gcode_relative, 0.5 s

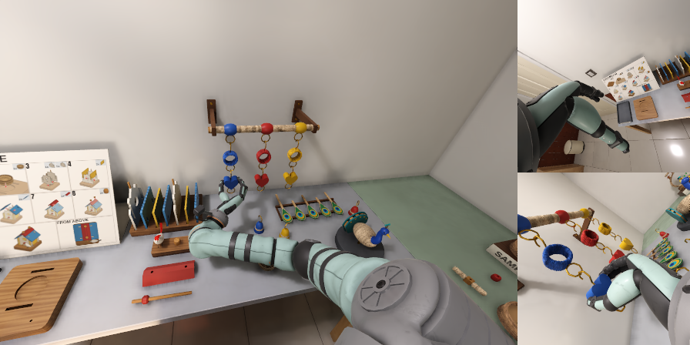R 555 -360 178, 85 -45 26, -48 -88 6, 40, tips 12 13 104, 18 65 105, 3 66 105. L 391 201 635, 0 0 -100, -100 0 0, 81, tips 13 10 103, 18 -89 104, 3 -89 105. Base. Head -41 31. Camera 119 -59 600, 58 -57 -58, -66 -75 7

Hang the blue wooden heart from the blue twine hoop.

T1 G91 G1 X0.7 Y0.5 Z-2.0 A0.0 B0.0 C0.0 S42.9
T1 M100 (thumb) -0.9 -13.7 2.1
T1 M100 (index) 0.9 9.6 1.2
T1 M100 (middle) -0.3 5.6 1.0
